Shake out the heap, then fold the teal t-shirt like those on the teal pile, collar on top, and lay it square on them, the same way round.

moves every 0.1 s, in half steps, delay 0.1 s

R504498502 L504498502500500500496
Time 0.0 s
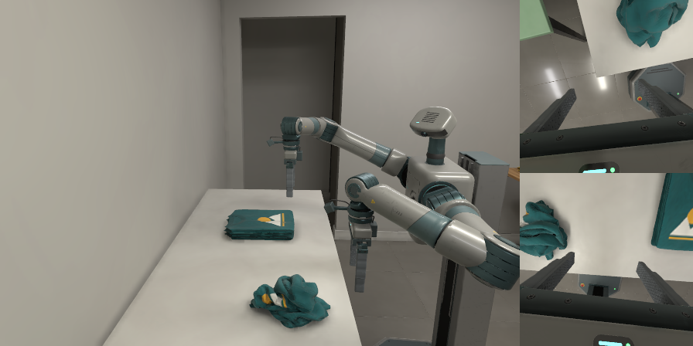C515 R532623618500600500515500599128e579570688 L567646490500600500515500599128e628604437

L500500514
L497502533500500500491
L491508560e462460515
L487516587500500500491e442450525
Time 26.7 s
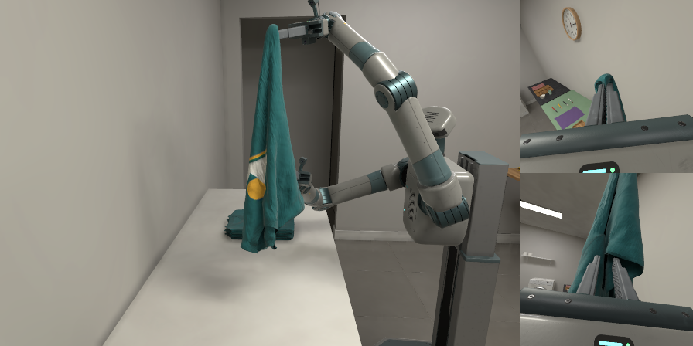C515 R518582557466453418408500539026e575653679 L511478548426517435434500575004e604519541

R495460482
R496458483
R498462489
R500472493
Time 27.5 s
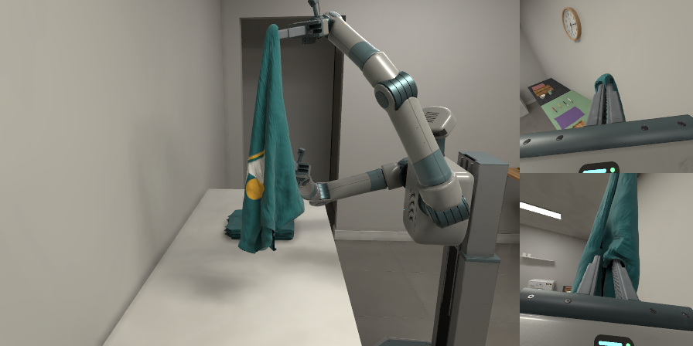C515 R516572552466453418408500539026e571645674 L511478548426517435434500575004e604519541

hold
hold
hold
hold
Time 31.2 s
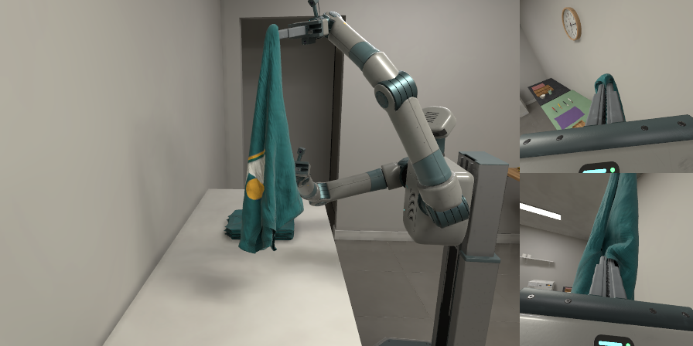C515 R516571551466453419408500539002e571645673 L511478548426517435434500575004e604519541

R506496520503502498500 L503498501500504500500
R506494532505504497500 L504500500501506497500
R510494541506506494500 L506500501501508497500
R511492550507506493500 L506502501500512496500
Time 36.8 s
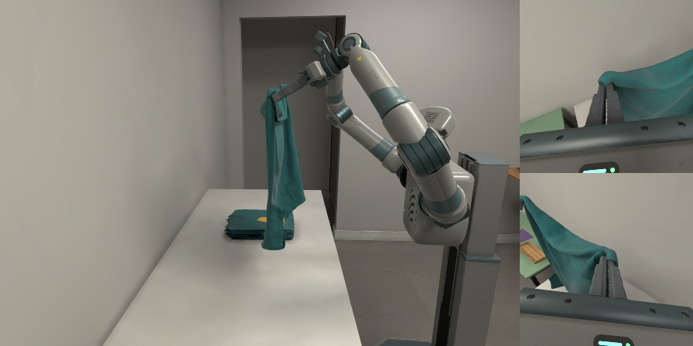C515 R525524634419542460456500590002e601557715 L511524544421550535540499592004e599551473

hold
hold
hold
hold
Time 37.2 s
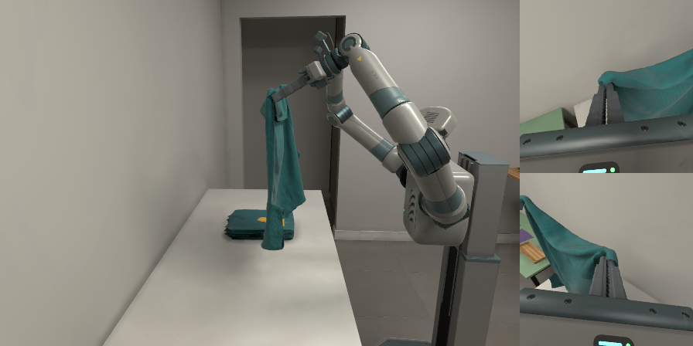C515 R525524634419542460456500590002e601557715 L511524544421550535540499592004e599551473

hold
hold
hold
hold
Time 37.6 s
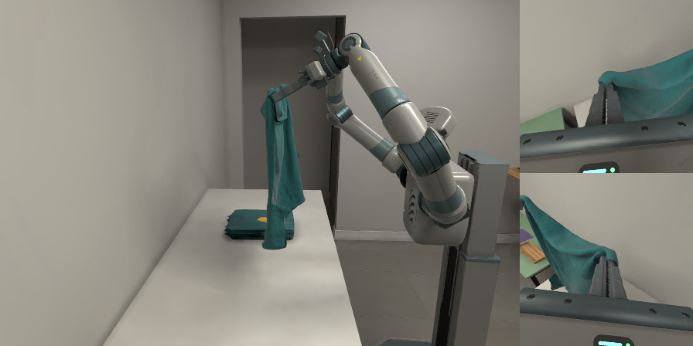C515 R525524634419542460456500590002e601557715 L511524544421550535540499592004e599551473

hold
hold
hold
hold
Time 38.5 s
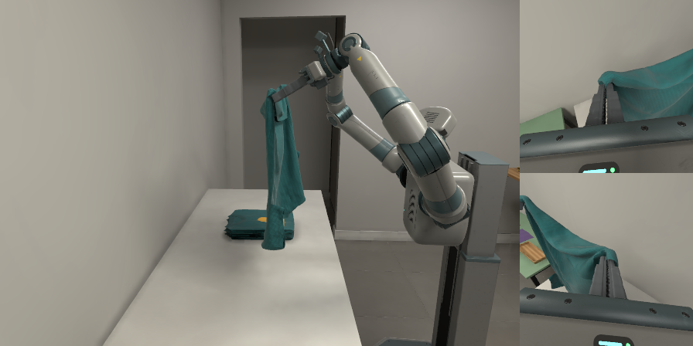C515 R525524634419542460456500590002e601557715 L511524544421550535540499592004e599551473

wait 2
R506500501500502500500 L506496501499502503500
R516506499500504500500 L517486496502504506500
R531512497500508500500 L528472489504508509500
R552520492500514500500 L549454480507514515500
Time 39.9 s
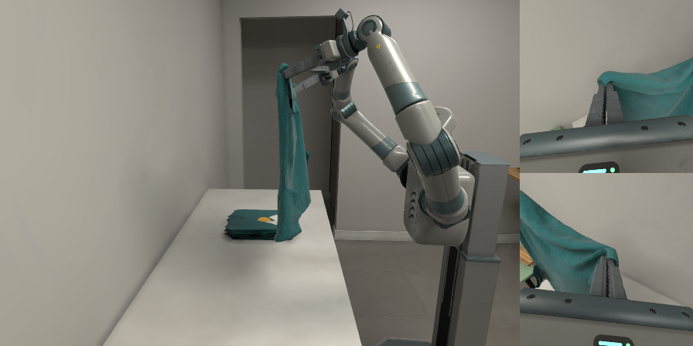C515 R531519632415543470467500594002e605547709 L517501540421538548552500586004e601545477

R462410508 L462408508
hold
R511504502 L512504500
R540554496 L540554496501500502500
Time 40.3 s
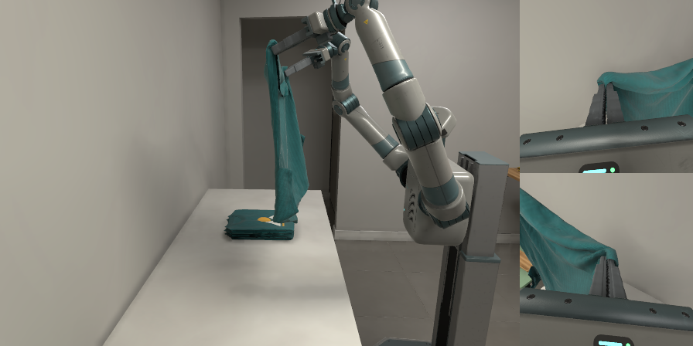C515 R525506633415543470467500594002e605542702 L511488541421538547551500586004e600537489

R561590491 L563590490
R572606489 L573606488e525582388
R574608490 L576610489
R574608493 L576610492
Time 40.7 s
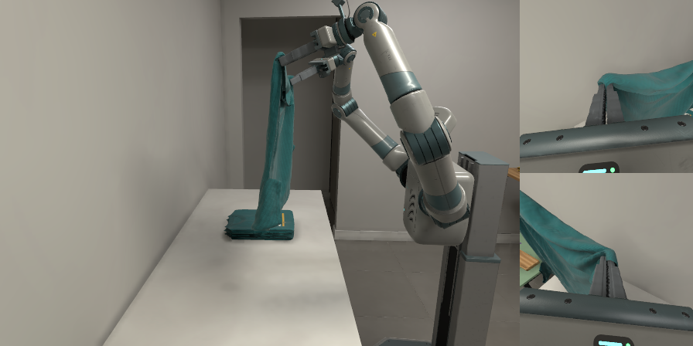C515 R532517632414541471468500595002e606548710 L518499539420537547550500586004e602546475

R557584496 L559586495
R535552499 L536552501
R500496504 L500496504
R469446508 L469446508
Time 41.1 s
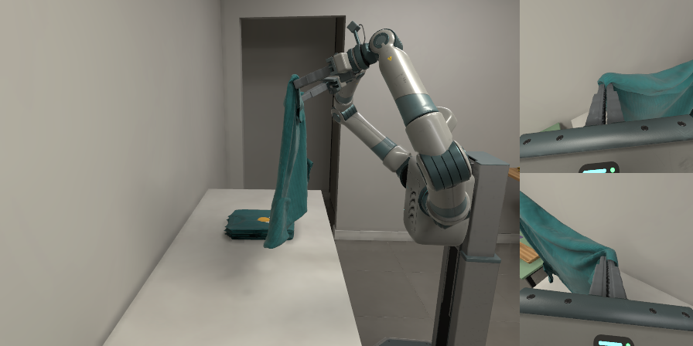C515 R542532630414542471467500595002e607553718 L527514538420537547551500586004e607557463

R445408511 L447408513e474432574
R437392512 L438392514
R433388515 L435386513
R436386515 L435384511
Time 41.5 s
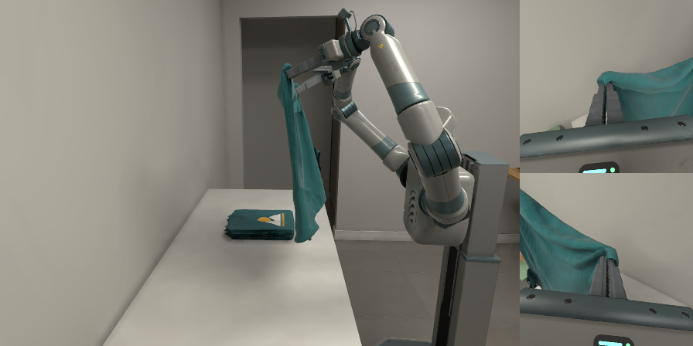C515 R535521631415544470467500594002e606549712 L520504539421538548552499585004e603549472

R448408512 L449406509
R469442508 L469442508
R502496503 L501496502
R536546496 L536546496e511540436
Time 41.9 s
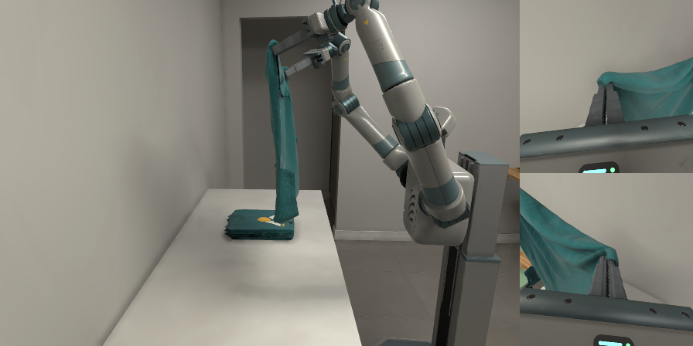C515 R525506633415543470467500594002e605542702 L511488541421538548552500586004e599537489

R559584493 L558584491e521568396
R572602489 L572602489
R574608490 L576610492
R574610493 L574612493
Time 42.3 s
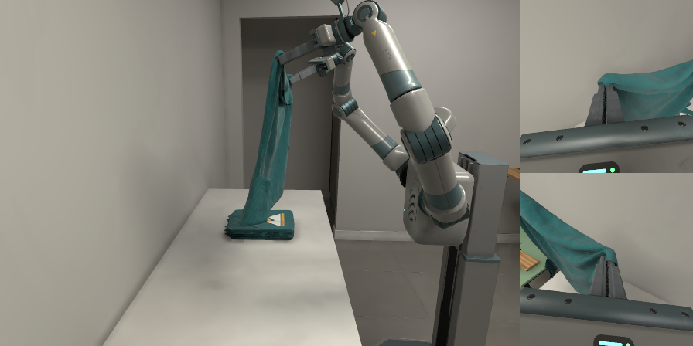C515 R532516632414541471468500595002e606547710 L517498539420537547550500586004e602545476

R562594496 L563594495
R539560498 L541560497
R508506502 L511506502
R475454506 L477454508e488464536
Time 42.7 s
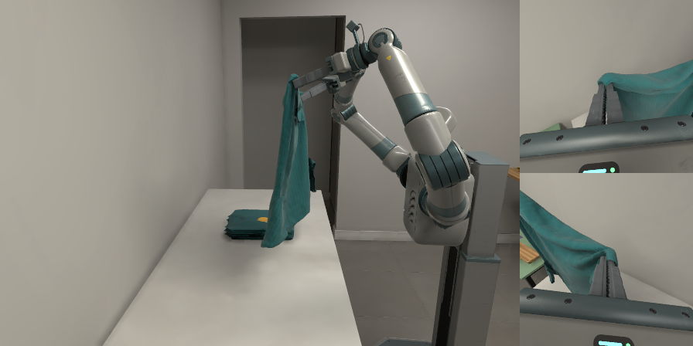C515 R541532630414542471468500595002e607554718 L527514538420537547551500586004e606557463

R450414511 L451414513
R438396514 L437394512
R433388515 L435388513
R435386513 L434386512
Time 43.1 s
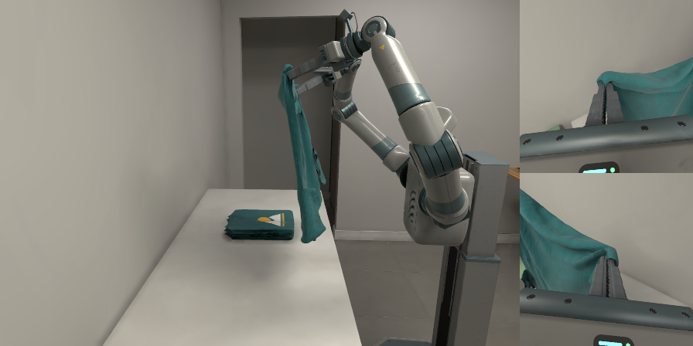C515 R535522631415544470467500594002e606550713 L521504539421538548552499585004e603549471

R445400511 L445402511
R465434508 L465434508
R496484505 L495482503e500488514
R529538498 L528536496
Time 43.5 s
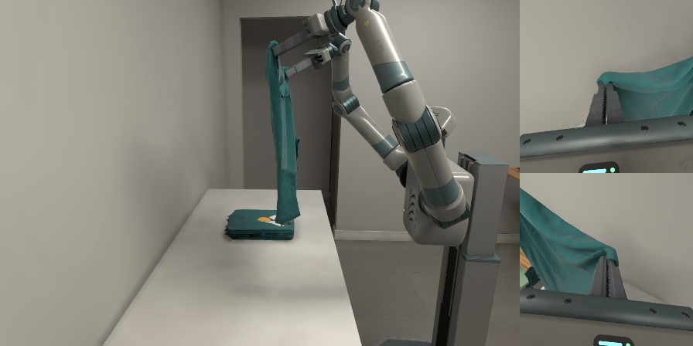C515 R525506633415544470467500594002e605542702 L511489541421538548552499585004e599538489

R555576493 L556576490
R570600490 L572600489
R573608491 L574610490e527582394
R574610493 L574612493
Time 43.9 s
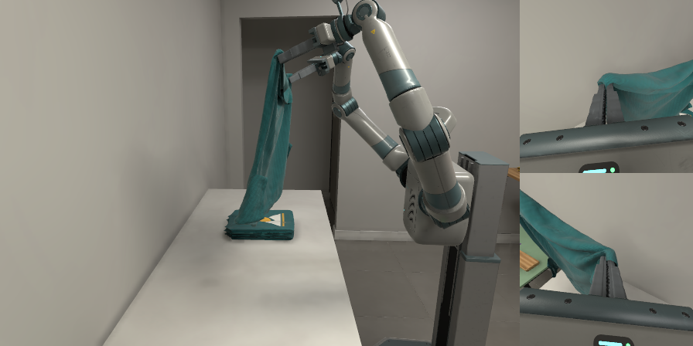C515 R531515632414541471468500595002e606547709 L517497540420537547550500586004e602545477

R563598495 L566600495
R546566497 L547566498
L526532500
hold
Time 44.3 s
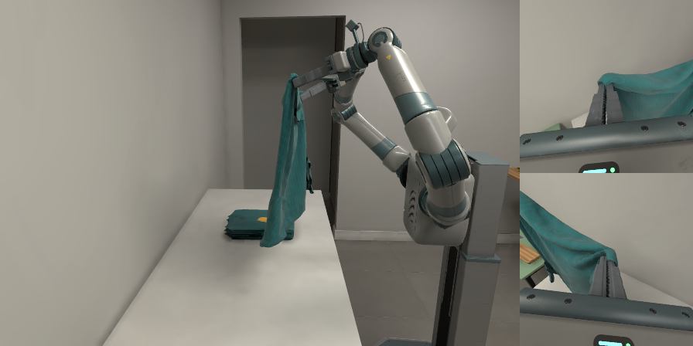C515 R541531630414542471468500595002e607553718 L527514538420537547551500586004e607557463

R502500503500500500500
R502498503
hold
hold
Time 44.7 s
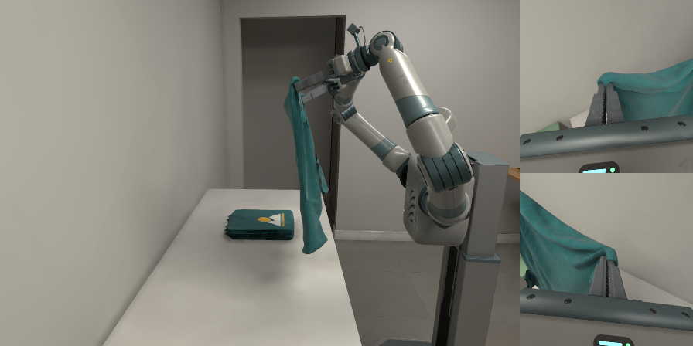C515 R542533630414542470467500594002e607554718 L528515538421538548551500586004e607558462

hold
R504498502
hold
hold
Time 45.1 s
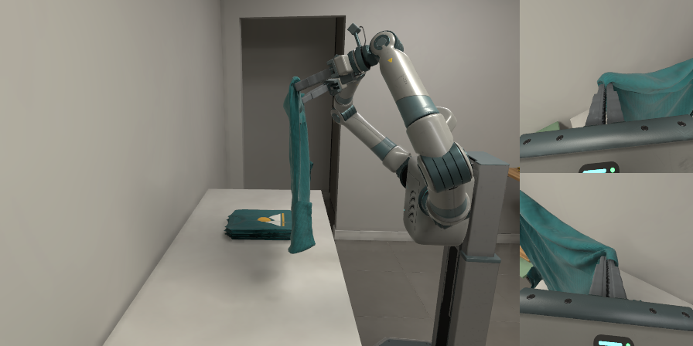C515 R542533630414542470467500594002e607554718 L528515538420538548551500586004e607557462

hold
hold
hold
hold
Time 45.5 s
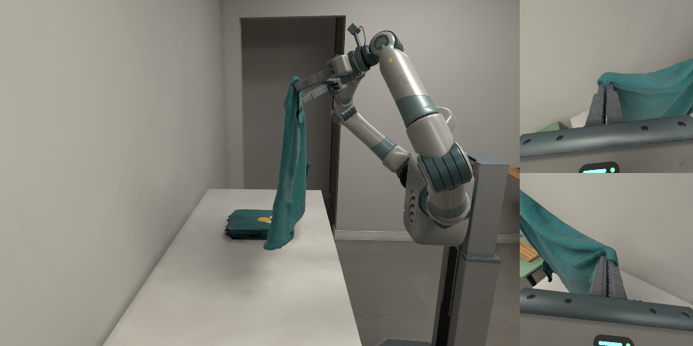C515 R542533630414542470467500594002e607554718 L528515538420538548551500586004e607557462

hold
hold
hold
hold
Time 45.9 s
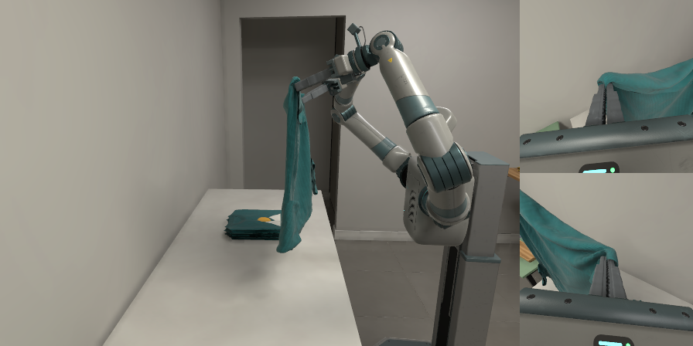C515 R542533630414542470467500594002e607554718 L528515538420538548551500586004e607557462

hold
hold
hold
hold
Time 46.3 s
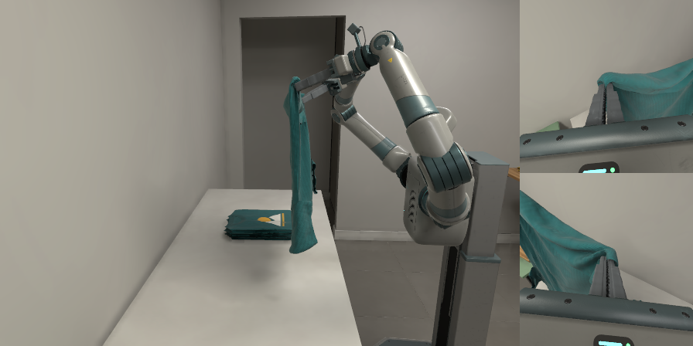C515 R542533630414542470467500594002e607554718 L528515538420538548551500586004e607557462

hold
hold
hold
hold
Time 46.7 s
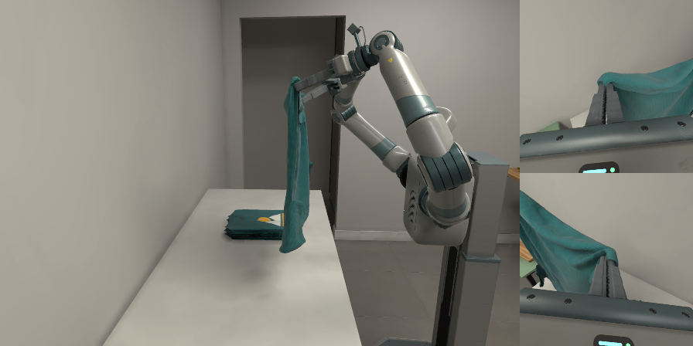C515 R542533630414542470467500594002e607554718 L528515538420538548551500586004e607557462

hold
hold
hold
hold
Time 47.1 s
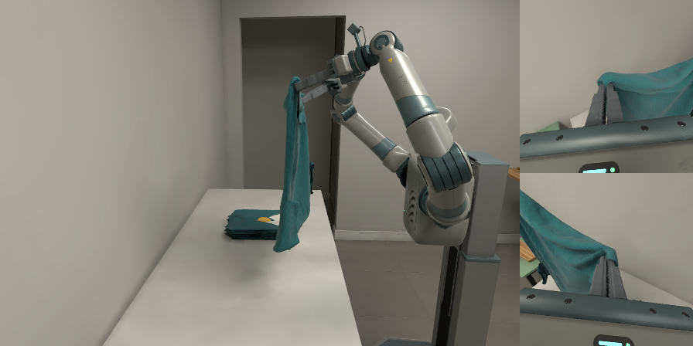C515 R542533630414542470467500594002e607554718 L528515538420537548551500586004e607557462

hold
hold
hold
hold
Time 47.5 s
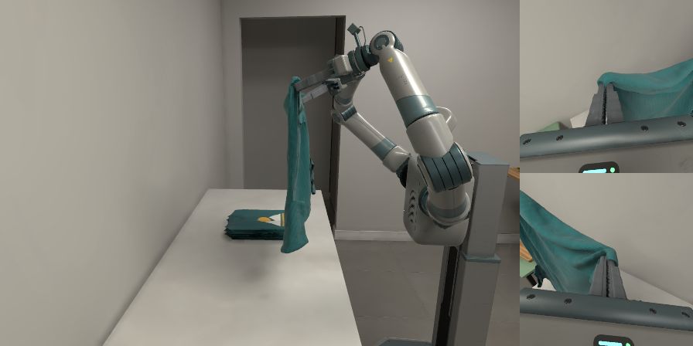C515 R542533630414542470467500594002e607554718 L528515538420538548551500586004e607557462

hold
hold
hold
hold
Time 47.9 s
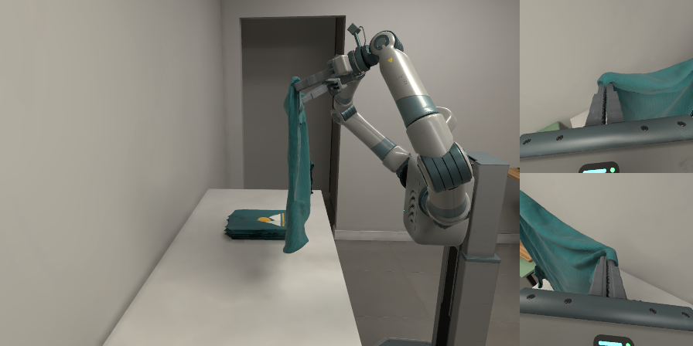C515 R542533630414542470467500594002e607554718 L528515538420538548551500586004e607557462

hold
hold
hold
hold
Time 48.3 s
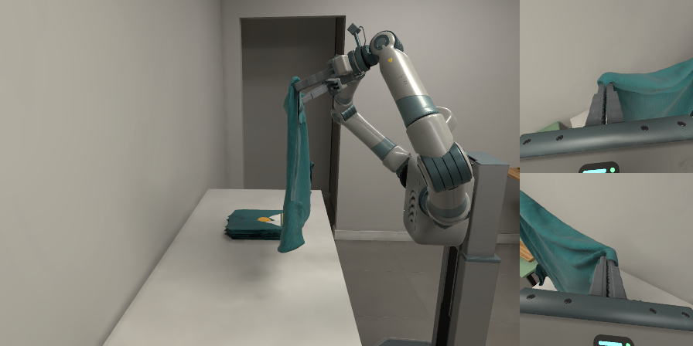C515 R542533630414542470467500594002e607554718 L528515538420538548551500586004e607557462

hold
hold
hold
hold
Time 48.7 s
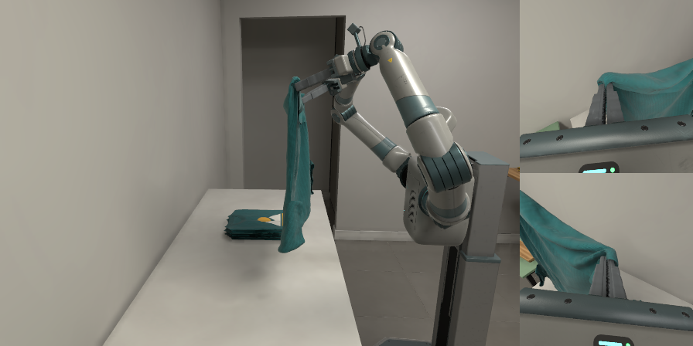C515 R542533630414542470467500594002e607554718 L528515538420538548551500586004e607557462

hold
hold
hold
hold
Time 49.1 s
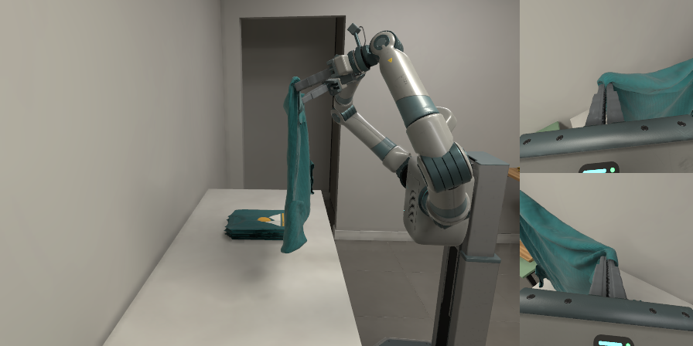C515 R542533630414542470467500594002e607554718 L528515538420538548551500586004e607557462

hold
hold
hold
hold
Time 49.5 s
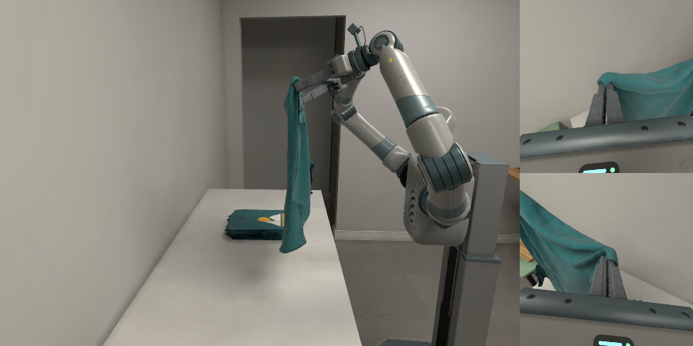C515 R542533630414542470467500594002e607554718 L528515538420538548551500586004e607557462

hold
hold
hold
hold
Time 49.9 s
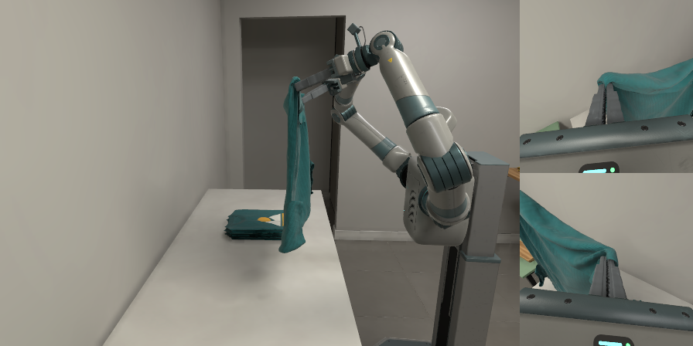C515 R542533630414542470467500594002e607554718 L528515538420538548551500586004e607557462

hold
hold
hold
R517498501501500497500 L518498498499502498500
R533500500502502492500 L533498495498504497500
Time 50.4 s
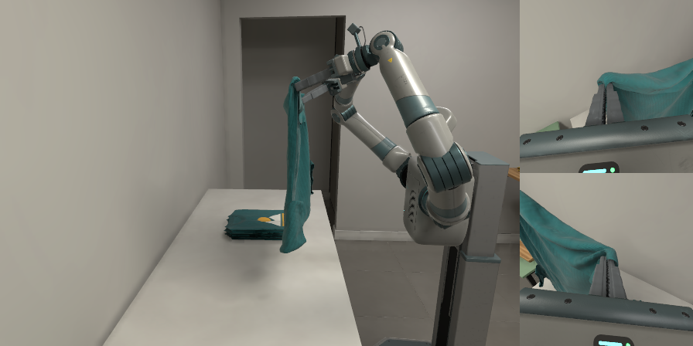C515 R542533630414542470467500594002e607554718 L528515538420538548551500586004e607557462

R554500496504502488500 L554498491494508494500
R571502492506504484500 L571498488493512493500
R580506491507504481500 L580498484491514489500e521494491
R582510490506504480500 L583500485492514488500e523494492
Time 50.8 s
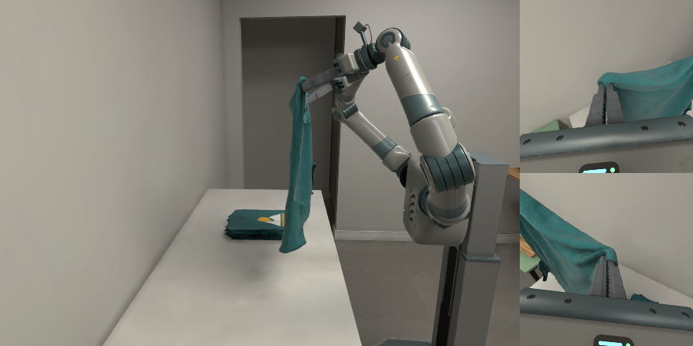C515 R548533630416547472468500595002e609551717 L534515537423541549554500584004e609557461

R580514491506504480500 L583502485492514488500e523492492
R579516494508502478500 L582504487492514488500
R579518494508502478500e532462487 L582504487490514488500
R581518493508502478500e543456489 L583506489490516488500
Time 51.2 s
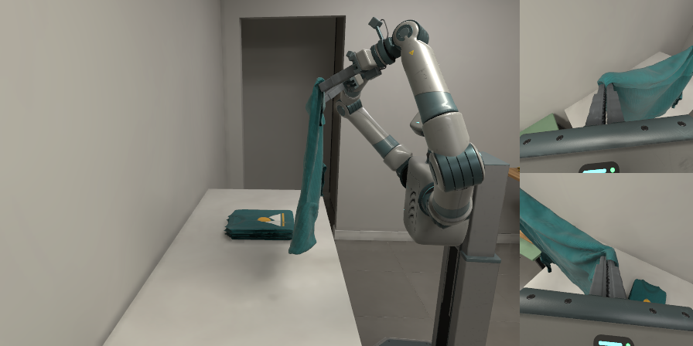C515 R561535628422557475470500595002e612545714 L547516534430547553560500580004e613557460

R580520491508504478500e546458490 L583506489490516488500
R580522491506504477500e546458490 L584506491490516488500
R577524491506504477500e545462488 L583510489490516488500
R576526492506504477500e539466487 L582514490488516489500
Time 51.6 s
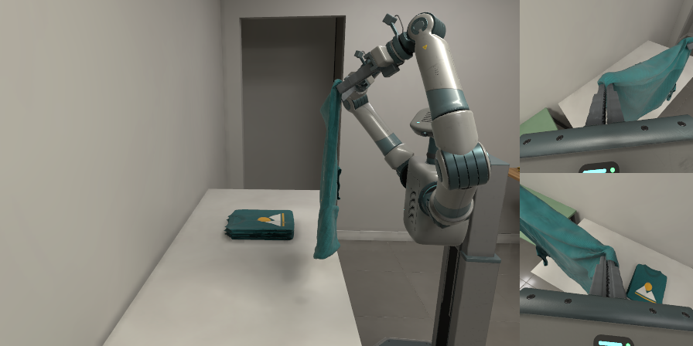C515 R575539626430568479472500596002e621536712 L562517531439556556568500574004e616555459

R574530493506504477500e526474485 L577520491488516489500
R574534493505504475500e515480483 L576526492488516489500
R571540492505504475500 L574534493488516489500
R569544493506504477500 L573540491488516489500
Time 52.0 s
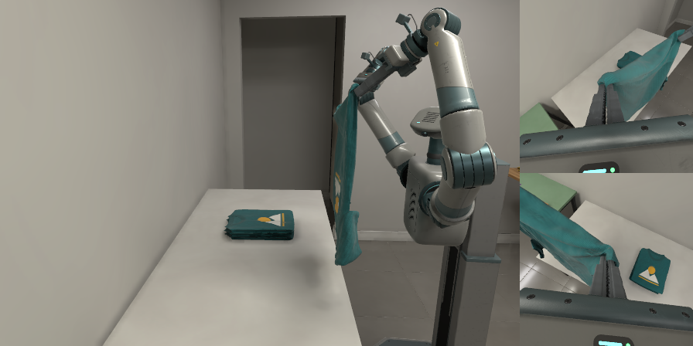C515 R585543624438576483474500596003e625533710 L572520529446562557573500568004e618555458

R567548493506504477500 L569544493489516490500
R565548494506504477500 L567546493489516490500
R562550493506504477500 L565550494487516491500
R559550495505504478500 L561550494489514490500
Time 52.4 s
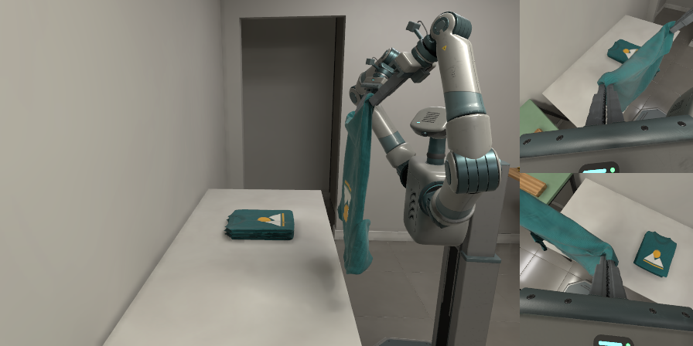C515 R596551622448584487476500597003e625531707 L583527528455568557579500562004e619558455

R550544496505502482500e500496493 L552544495490512492500e511520484
R539534498503502486500 L541534497493510493500e510516486
R526520500
R516510502501500494500 L514508500
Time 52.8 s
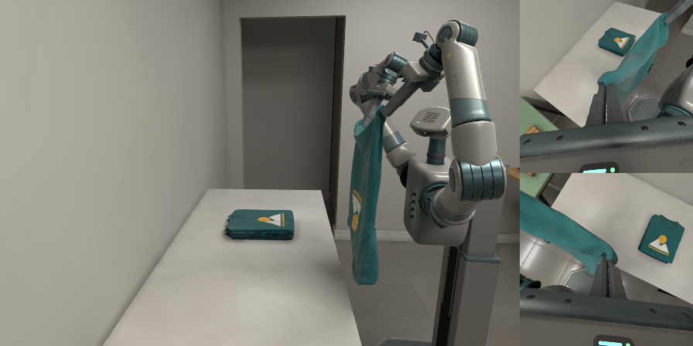C515 R604559621457590490477500597003e625530706 L592535526462573556583500556004e621561453

R507502503
hold
hold
hold
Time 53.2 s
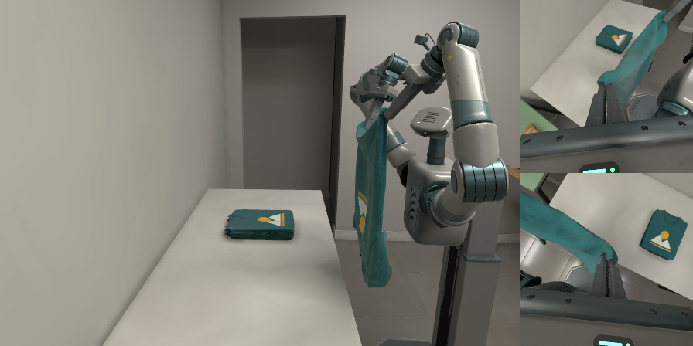C515 R605560621459591490477500597003e625530706 L593536526463574556584500555004e621562452

hold
hold
hold
hold
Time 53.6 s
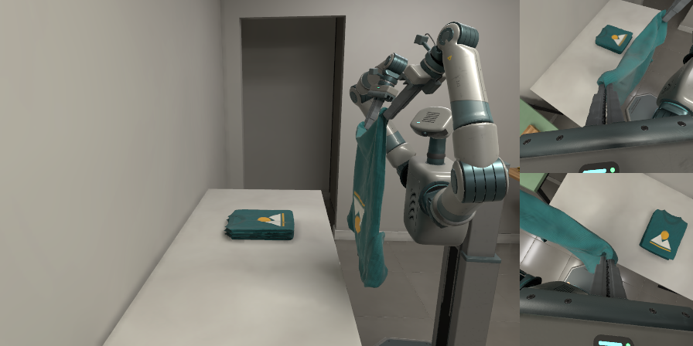C515 R605560621459591490477500597003e625530706 L593536526463574556584500555004e621562452

hold
hold
hold
hold
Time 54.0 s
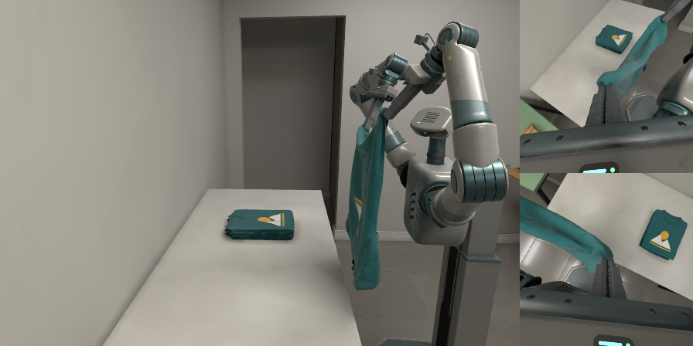C515 R605560621459591490477500597002e625530706 L593536526463574556584499555004e621562452

hold
hold
hold
hold
